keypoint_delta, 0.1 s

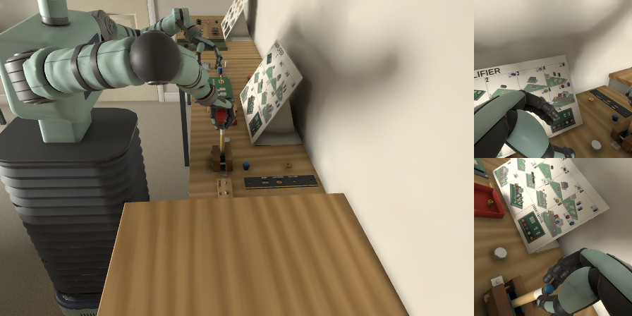R -30 522 882, 0 100 -1, 87 1 49, 16, tips 13 25 105, 20 53 105, 5 54 105. L -89 430 1149, 5 77 -64, -100 0 -8, 44, tips 12 -11 105, 20 -68 106, 5 -68 106. Base. Camera 673, 2 59 81, 100 -3 0

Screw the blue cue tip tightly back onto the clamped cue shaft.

R502499498508501500494500505t500501500i500500500m500500500 Lt500500500i500501500m500501500 B500500500
